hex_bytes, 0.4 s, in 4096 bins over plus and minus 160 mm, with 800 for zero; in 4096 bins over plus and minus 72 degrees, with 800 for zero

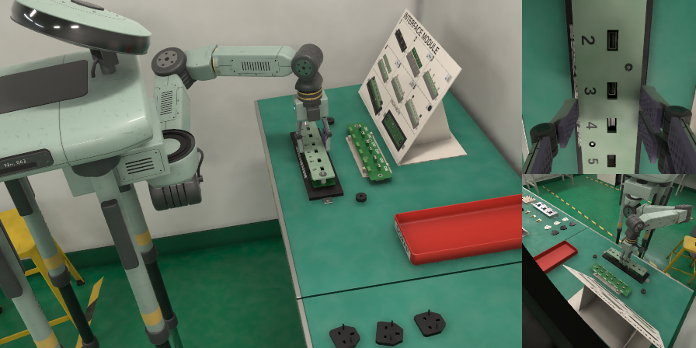R 46 873 1297, 0 100 0, 99 0 11, 56. Base. Camera 939, -7 59 80, 99 11 0

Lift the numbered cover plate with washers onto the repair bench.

86E7D971D8008008009AE800800800
